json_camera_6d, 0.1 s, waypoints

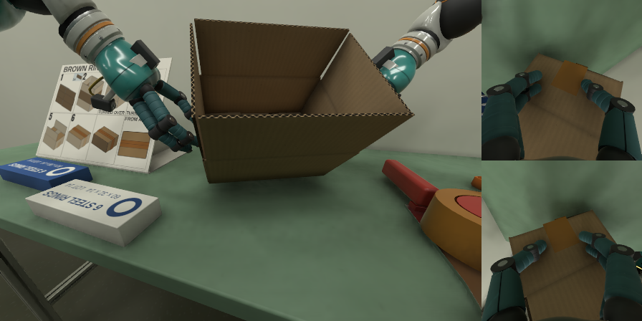R 189 -84 341, -67 66 35, 27 65 -71, 56, tips 0 -33 145, 12 34 146, -12 46 146. L -88 -56 295, 57 59 56, -7 -65 76, 61, tips 0 39 146, 12 -38 147, -12 -40 146. Base. Head -8 22. Camera 175, 0 -93 -37
{"right": {"position": [0.189, -0.084, 0.341], "rotation": [0.696, 0.378, 0.611, 0.266, 0.654, -0.708], "gripper": 0.056, "thumb": [0.000, -0.033, 0.145], "index": [0.012, 0.034, 0.146], "middle": [-0.012, 0.046, 0.146]}, "left": {"position": [-0.088, -0.056, 0.295], "rotation": [-0.815, 0.477, 0.329, -0.072, -0.647, 0.759], "gripper": 0.061, "thumb": [0.000, 0.039, 0.146], "index": [0.012, -0.038, 0.147], "middle": [-0.012, -0.040, 0.146]}, "base": [0.000, 0.000, 0.000], "head": [-0.139, 0.384]}

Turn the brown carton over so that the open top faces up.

{"right": {"position": [0.179, -0.070, 0.347], "rotation": [0.724, 0.502, 0.472, 0.277, 0.415, -0.866], "gripper": 0.059, "thumb": [0.000, -0.037, 0.146], "index": [0.012, 0.036, 0.146], "middle": [-0.012, 0.042, 0.147]}, "left": {"position": [-0.078, -0.042, 0.300], "rotation": [-0.767, 0.609, 0.202, -0.092, -0.416, 0.905], "gripper": 0.046, "thumb": [0.000, 0.037, 0.146], "index": [0.012, -0.038, 0.147], "middle": [-0.012, -0.028, 0.145]}, "base": [0.000, 0.000, 0.000], "head": [-0.128, 0.383]}
